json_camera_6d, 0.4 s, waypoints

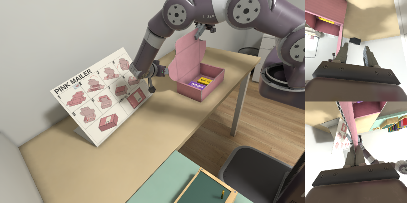R 222 -341 909, -55 82 -17, 71 35 -61, 7. L 52 -155 881, 47 -13 87, -88 -16 45, 47. Base. Camera 605, -15 -76 -64
{"right": {"position": [0.222, -0.341, 0.909], "rotation": [0.440, 0.457, 0.773, 0.708, 0.352, -0.612], "gripper": 0.007}, "left": {"position": [0.052, -0.155, 0.881], "rotation": [-0.085, 0.978, 0.189, -0.878, -0.163, 0.450], "gripper": 0.047}, "base": [0.000, 0.000, 0.000]}

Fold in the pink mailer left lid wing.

{"right": {"position": [0.222, -0.339, 0.910], "rotation": [0.441, 0.459, 0.772, 0.707, 0.353, -0.613], "gripper": 0.000}, "left": {"position": [0.091, -0.148, 0.865], "rotation": [-0.095, 0.947, 0.308, -0.785, -0.262, 0.562], "gripper": 0.060}, "base": [0.000, 0.000, 0.000]}
